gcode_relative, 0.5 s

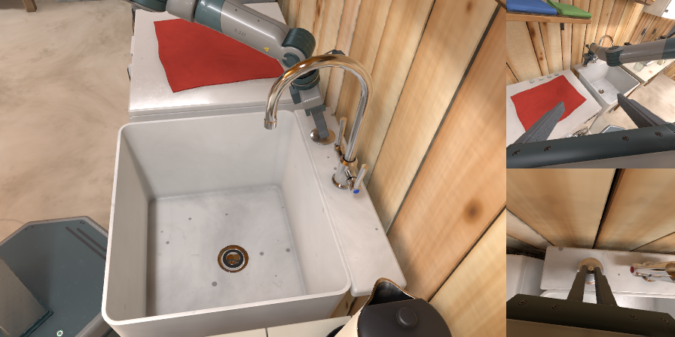R 639 -656 337, 23 -28 -93, -76 -65 0, 19. L 556 83 736, -1 -80 -60, -93 -21 31, 128. Camera -120 -967 1071, 55 38 -75, 59 -81 2

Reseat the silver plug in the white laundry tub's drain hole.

T1 G91 G1 X-55.2 Y46.0 Z24.9 A-0.1 B-0.3 C-3.3 S1.0
T2 G91 G1 X0.1 Y0.0 Z0.0
